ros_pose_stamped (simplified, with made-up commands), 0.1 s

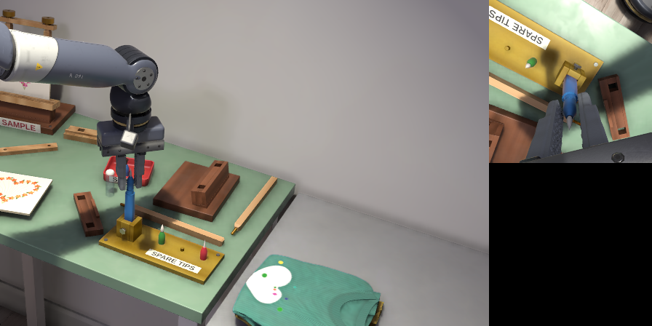R 610 -246 136, 0 0 -100, -76 65 0, 19. Camera -284 -845 850, 79 33 -52, 44 -89 11
pose: {position: {x: 0.6095, y: -0.2461, z: 0.1359}, orientation: {x: -0.415, y: 0.910, z: -0.002, w: 0.000}}
gripper: {position: 0.0189}

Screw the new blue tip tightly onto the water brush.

pose: {position: {x: 0.6105, y: -0.2463, z: 0.1361}, orientation: {x: -0.581, y: 0.814, z: -0.002, w: 0.000}}
